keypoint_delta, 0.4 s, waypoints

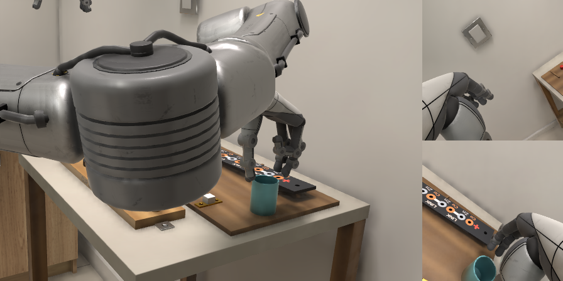R 107 258 738, 0 100 0, 82 0 58, 55, tips 13 15 134, 26 86 136, 6 86 136, -11 43 71. L -364 37 1230, 0 100 0, -81 0 -59, 104, tips 9 10 133, 25 -112 135, 6 -113 135, -11 -113 131. Base. Camera 343, 2 28 96, 100 -7 0

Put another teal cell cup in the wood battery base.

R499526501506500503499499498t500500500i500500500m500499500r500500499 L500500501 B500501500
